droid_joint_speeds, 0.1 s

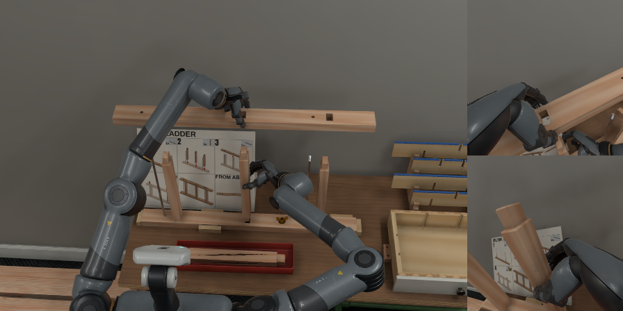R joints 71 83 -71 113 97 -20 64, 642 -138 248, 2 81 -59, 100 -3 0, 38, tips 16 19 124, 26 73 125, 6 74 125, -14 43 56. L joints 125 19 -70 24 -85 82 -139, 639 -133 531, 0 -31 -95, -100 0 0, 51, tips 17 -18 124, 27 -85 124, 6 -85 124, -14 -43 56. Torso joints 523. Base. Camera -588 -267 1692, 68 9 -73, 8 -100 -5

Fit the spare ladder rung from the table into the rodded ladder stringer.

[-0.03, -0.01, -0.01, -0.01, 0.00, 0.03, -0.03, 0.76, 0.000, 0.000, 0.000, 0.000, 0.000, 0.000, 0.000, 0.000, 0.000, 0.000, 0.000, 0.000, 0.00, -0.01, 0.00, -0.01, 0.00, 0.00, 0.00, 0.62, 0.000, 0.000, 0.000, 0.000, 0.000, 0.000, 0.000, 0.000, 0.000, 0.000, 0.000, 0.000, 0.000, 0.000, 0.000, 0.00]
